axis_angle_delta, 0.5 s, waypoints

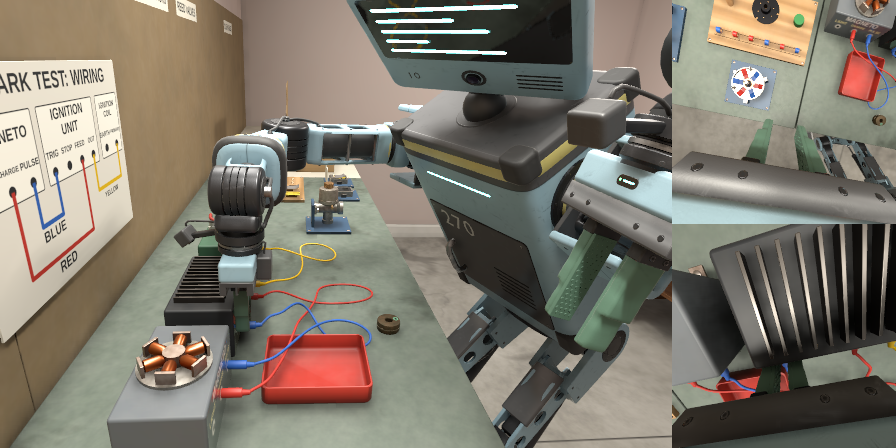R 566 8 52, 0 1 -100, -35 -94 -1, 11. L 392 408 256, 28 -10 -96, -34 -94 0, 32. Base. Camera 691 591 436, -40 -84 -35, -91 42 4

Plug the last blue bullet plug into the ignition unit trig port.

right position: 1.3 -0.8 -0.1; rotation: -0.50 -0.73 -0.47 1.4; gripper: 0.0
left position: 0.1 -0.1 0.0; rotation: 0.59 0.80 0.04 0.1
base: 0.0 0.0 0.0
